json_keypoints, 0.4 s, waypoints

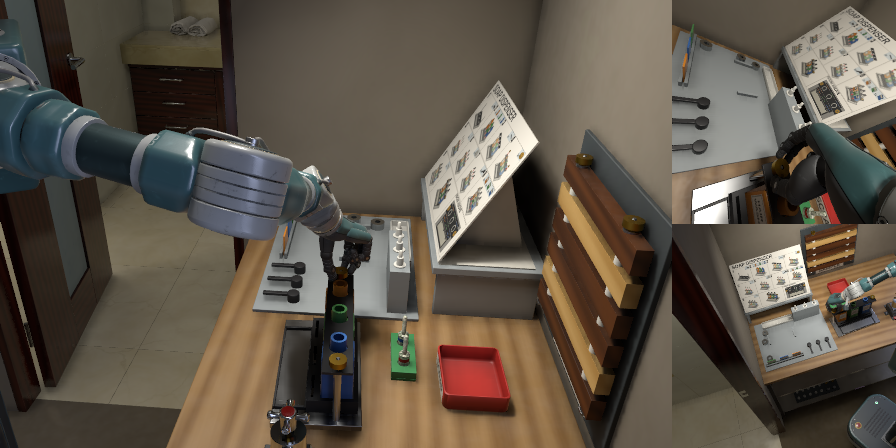R 564 -137 141, 0 -1 -100, 94 35 -1, 24, tips 15 28 124, 24 67 125, 7 67 126, -10 40 66, -22 39 60. Base. Camera 125 -987 750, 40 79 -47, 90 -44 2
{"arm": {"points": [564.4, -135.8, 260.7, 543.6, -144.7, 140.9, 584.6, -129.3, 140.6], "thumb": [15.2, 28.0, 124.4], "index": [23.7, 66.5, 125.1], "middle": [6.5, 67.1, 125.6], "ring": [-10.3, 39.7, 65.8], "little": [-21.6, 39.4, 59.5]}, "base": [0.0, 0.0, 0.000]}

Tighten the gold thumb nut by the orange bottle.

{"arm": {"points": [565.0, -136.5, 260.2, 552.1, -135.6, 140.2, 576.8, -138.3, 140.1], "thumb": [16.6, 47.0, 118.7], "index": [22.4, 56.2, 122.9], "middle": [5.9, 56.3, 121.6], "ring": [-10.3, 39.7, 62.8], "little": [-20.6, 39.4, 56.5]}}
